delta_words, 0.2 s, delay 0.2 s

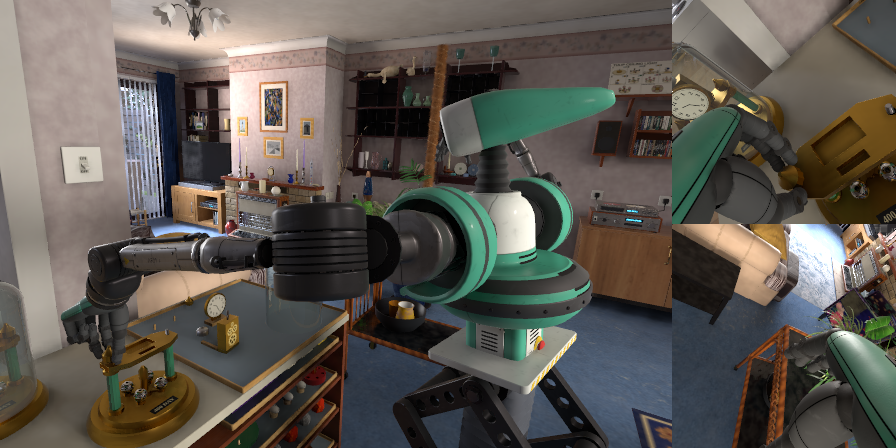R 400 50 1276, 1 100 0, -67 0 74, 96, tips 15 -12 123, 21 106 124, 4 106 125, -13 107 122, -28 104 102. L -377 372 572, 0 100 -1, 83 0 -56, 23, tips 17 -27 124, 23 -64 125, 6 -65 125, -10 -40 60, -21 -40 55. Base. Camera 1332, 1 22 97, 100 -4 0

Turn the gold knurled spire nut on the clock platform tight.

R left 1t500500500 L right 0 ccw 38 open 2t499499500i501498500m500499500r500499503l501501503 B500500500
